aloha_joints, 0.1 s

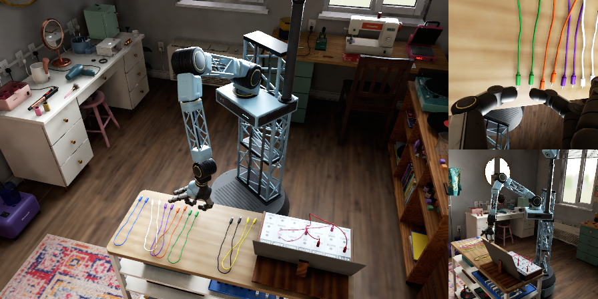R joints -15 57 22 111 109 -32 -33, 590 279 67, 13 -16 -98, 59 -78 20, 20, tips 0 -23 158, 30 124 157, 0 21 160, -30 122 159. Torso joints 613. Base. Camera 1189 1318 1410, -46 -62 -63, -80 60 0
[-0.258, 0.995, 0.391, 1.934, 1.909, -0.563, -0.581, 0.13, 0.000, -0.023, 0.158, 0.030, 0.124, 0.157, 0.000, 0.021, 0.160, -0.030, 0.122, 0.159, 0.613, 0.000, 0.000, 0.000]

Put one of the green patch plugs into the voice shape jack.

[-0.263, 1.004, 0.385, 1.930, 1.900, -0.557, -0.572, 0.13, 0.000, -0.022, 0.158, 0.030, 0.124, 0.158, 0.000, 0.021, 0.160, -0.030, 0.125, 0.157, 0.613, 0.000, 0.000, 0.000]
